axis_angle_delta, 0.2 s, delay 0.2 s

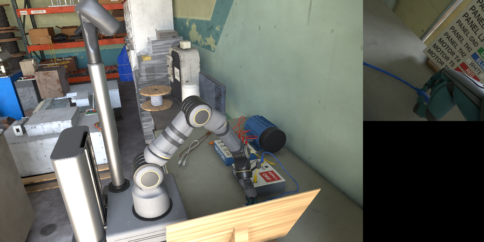R 440 -35 27, 0 0 -100, -12 -99 0, 2, tips 14 27 90, 16 47 91, 6 38 53. Base. Camera 35 -741 764, 19 89 -41, 97 -23 -6

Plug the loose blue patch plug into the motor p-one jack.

position: -3.8 0.6 -2.6; rotation: 0.00 0.02 -1.00 1.2; gripper: 0.0; thumb: 0.1 0.8 -0.4; index: 0.2 -0.7 -0.4; middle: 0.0 0.0 0.1
